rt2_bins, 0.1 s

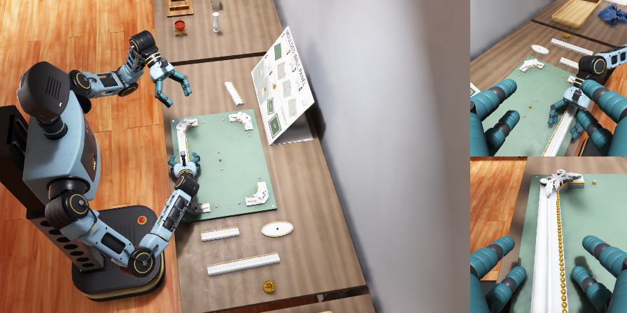R 412 76 53, -1 84 -55, 100 1 0, 66, tips 19 -41 131, 19 41 131, -19 33 132, -19 -33 132. L 426 155 348, 43 -73 -53, -86 -50 0, 63, tips 19 40 131, 19 -39 131, -19 -39 131, -19 39 131. Base. Camera 457 -810 1486, 9 52 -85, 99 -17 1

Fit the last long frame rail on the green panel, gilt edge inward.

0 129 126 135 128 128 127 120 128 128 128 128 128 128 128 128 128 128 129 128 128 128 128 128 128 128 112 128 128 128 128 128 128 128 128 128 128 128 128 128 128 128
